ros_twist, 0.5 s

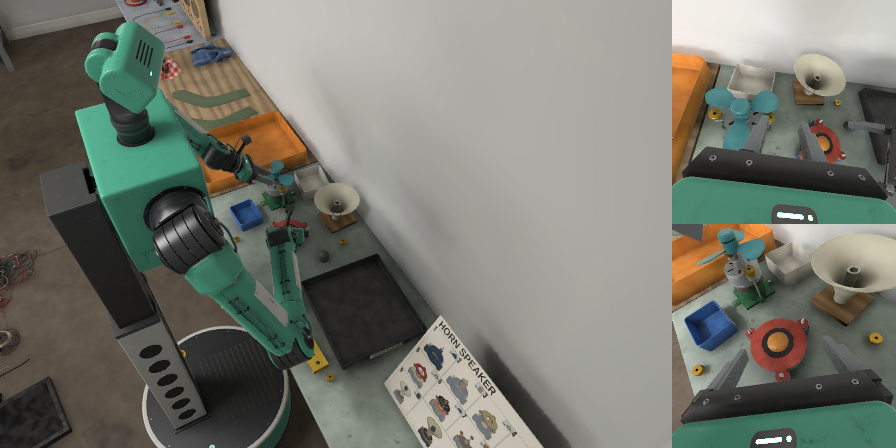R 421 110 895, 40 66 -64, 86 -51 0, 110. L 423 288 996, 74 -13 -66, -13 -99 6, 44. Base. Camera 32 -954 2183, 31 59 -75, 88 -47 0

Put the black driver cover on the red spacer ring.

right_twist: {linear: {x: -0.016, y: -0.232, z: 0.029}, angular: {x: 0.00, y: 0.00, z: -0.44}}
right_gripper: {position: 0.102}
left_twist: {linear: {x: 0.000, y: -0.001, z: 0.000}, angular: {x: 0.00, y: 0.00, z: 0.00}}
left_gripper: {position: 0.044}
cmd_vel: {linear: {x: 0.000, y: 0.000}, angular: {z: 0.000}}
